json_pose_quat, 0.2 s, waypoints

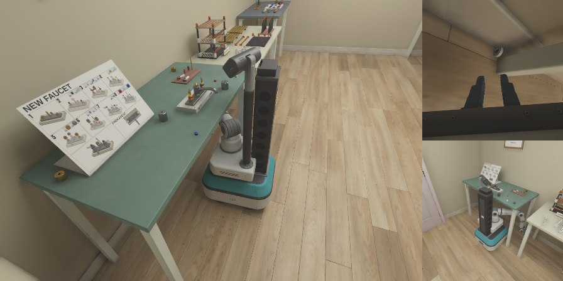R 499 -495 78, 54 -57 -62, 11 -68 72, 25. Base. Camera -238 1114 1457, 29 -71 -64, -95 -31 -8
{"arm": {"position": [0.499, -0.495, 0.078], "rotation": [0.363, 0.886, 0.161, 0.241], "gripper": 0.025}, "base": [0.000, 0.000, 0.000]}

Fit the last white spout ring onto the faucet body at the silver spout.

{"arm": {"position": [0.515, -0.521, 0.076], "rotation": [0.385, 0.871, 0.198, 0.231]}, "base": [0.000, 0.000, 0.001]}
